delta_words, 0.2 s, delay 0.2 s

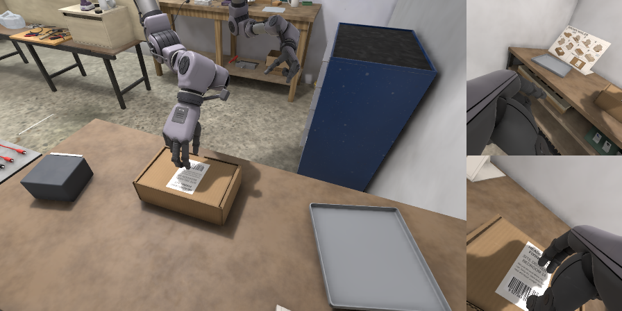R -112 438 457, -1 100 -2, -32 -2 -95, 44, tips 16 19 124, 23 78 126, 5 76 126, -11 40 66, -27 38 59. L 180 408 880, -61 57 -55, -67 0 74, 71, tips 15 12 123, 26 -103 125, 5 -44 74, -11 -40 66, -27 -38 60. Base. Camera 561, 1 69 73, 100 -1 0

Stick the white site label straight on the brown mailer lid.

R left 15 up 20 away 21 tipaway 0 open 8t499495500i500503500m500505499r500500500l500500500 L right 0 close 1t500500500i500498499m500500500r500500500l500500500 B500500500
